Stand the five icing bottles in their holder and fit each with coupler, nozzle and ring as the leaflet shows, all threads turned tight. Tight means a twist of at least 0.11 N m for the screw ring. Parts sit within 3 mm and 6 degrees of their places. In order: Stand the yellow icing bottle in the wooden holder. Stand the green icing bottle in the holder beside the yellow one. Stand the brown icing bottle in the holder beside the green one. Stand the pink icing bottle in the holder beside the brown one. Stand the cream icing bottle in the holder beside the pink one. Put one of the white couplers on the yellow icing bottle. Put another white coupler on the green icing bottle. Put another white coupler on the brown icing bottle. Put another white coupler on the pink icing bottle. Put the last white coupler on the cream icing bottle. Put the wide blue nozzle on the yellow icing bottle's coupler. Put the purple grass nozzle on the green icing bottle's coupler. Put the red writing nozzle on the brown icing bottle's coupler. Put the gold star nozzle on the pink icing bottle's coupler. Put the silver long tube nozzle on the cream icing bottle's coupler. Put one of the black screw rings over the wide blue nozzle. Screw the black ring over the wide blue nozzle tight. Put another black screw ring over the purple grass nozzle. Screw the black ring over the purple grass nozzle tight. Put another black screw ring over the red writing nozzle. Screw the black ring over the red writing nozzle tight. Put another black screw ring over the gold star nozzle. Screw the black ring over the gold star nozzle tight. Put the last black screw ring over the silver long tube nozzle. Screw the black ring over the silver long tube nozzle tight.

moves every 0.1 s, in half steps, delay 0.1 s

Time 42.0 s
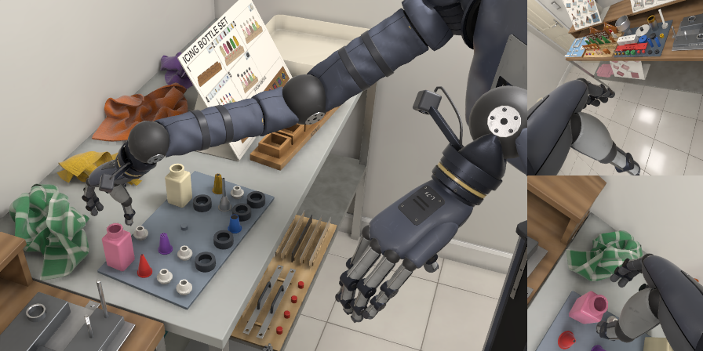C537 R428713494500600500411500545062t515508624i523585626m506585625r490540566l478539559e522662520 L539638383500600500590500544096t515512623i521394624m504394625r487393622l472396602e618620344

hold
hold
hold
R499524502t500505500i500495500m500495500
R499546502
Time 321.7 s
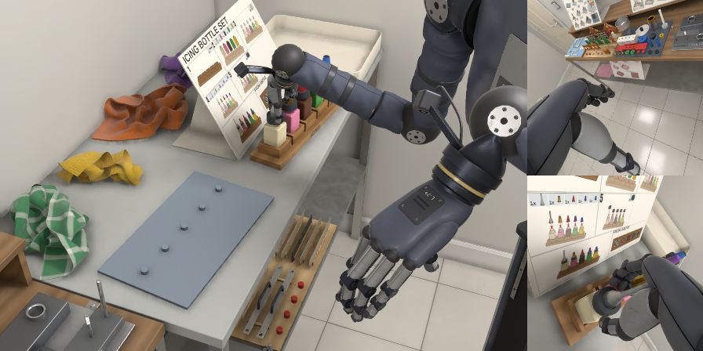C537 R509713592500600500491500600052t514514624i524580625m506580625r490540563l478540556e586692548 L539638383500600500590500544096t515512623i521394624m504394625r487393622l472396602e619620344

R501446498500492500500i500509500r500500502
R498436499500482500500
R500440500500472500500l500500502
R502450501498466499500r500500501
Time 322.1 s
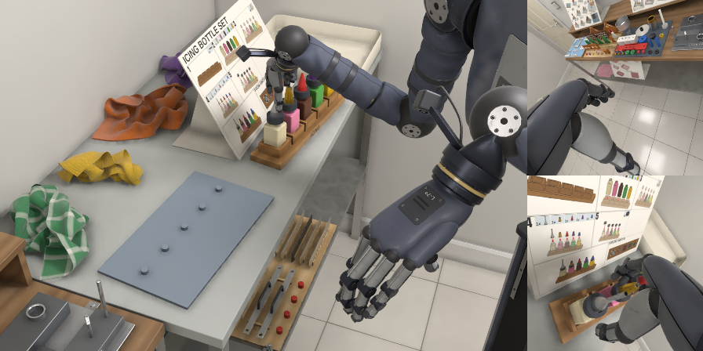C537 R509700592500600500479500598070t515505624i524589625m506589625r490540565l478540558e585690553 L539638383500600500590500544096t515512623i521394624m504394625r487393622l472396602e618620344

R502458501498464499500
R500460500500464500500l501499501
R500460500500464500500
R500460500500464500500e509484534
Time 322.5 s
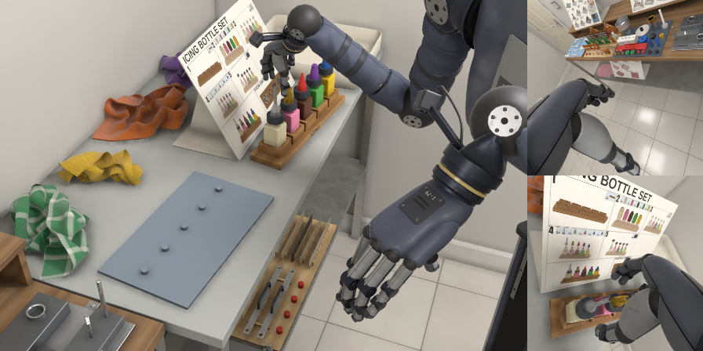C537 R509691592500600500453500588070t515504624i524589625m506589625r490541566l479539560e587688559 L539637383500600500590500544096t515512623i521394624m504394625r487393622l472396602e618620344

R500458500500466500500e508484536
R500458500500466500500
R500462500500472500500
R500468500500478500500
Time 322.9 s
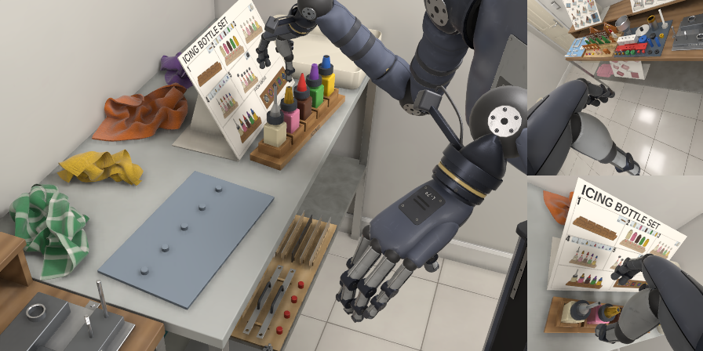C537 R509683592500600501433500574070t515504624i524589625m506589625r490540566l479539560e588684566 L539637383500600500590500544096t515512623i521394624m504394625r487393622l472396602e618620344

R500482500499488502500
hold
R500500500500500500500
hold
hold
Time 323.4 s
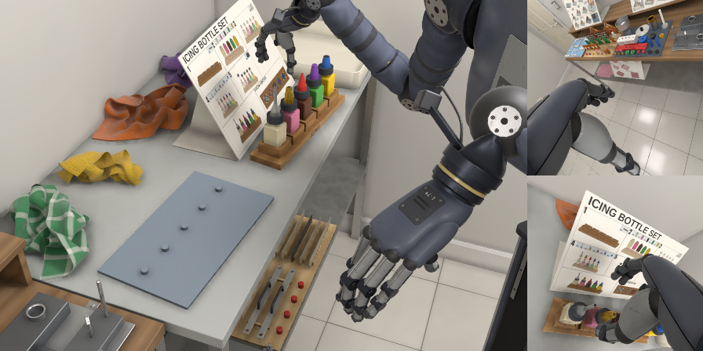C537 R509680592500600500429500571070t515504624i524589625m506589625r490540566l479539560e587684567 L539637383500600500590500544096t515512623i521394624m504394625r487393622l472396602e618620344

hold
hold
R501498503
hold
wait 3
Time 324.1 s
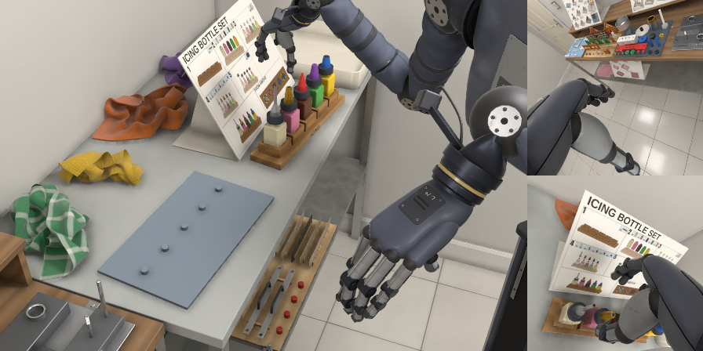C537 R509680592500600500429500571070t515504624i524589625m506589625r490540566l479539560e587684567 L539638383500600500590500544096t515512623i521394624m504394625r487393622l472396602e618620344

hold
hold
hold
hold
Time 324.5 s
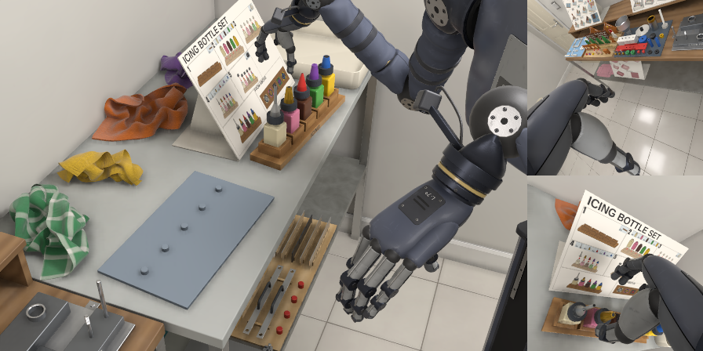C537 R509680592500600500429500571070t515504624i524589625m506589625r490540566l479539560e587684567 L539638383500600500590500544096t515512623i521394624m504394625r487393622l472396602e618620344

hold
hold
hold
hold
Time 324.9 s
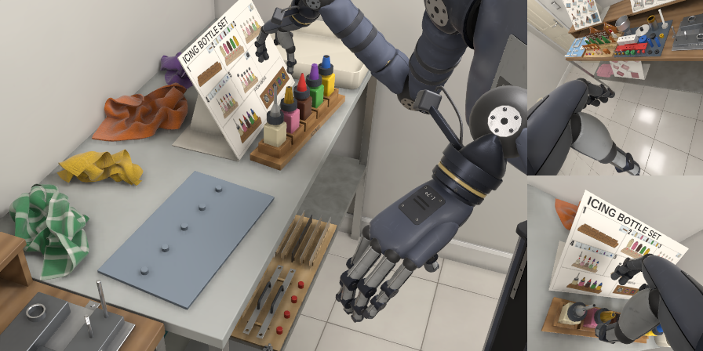C537 R509680592500600500429500571070t515504624i524589625m506589625r490540566l479539560e587684567 L539638383500600500590500544096t515512623i521394624m504394625r487393622l472396602e618620344

done
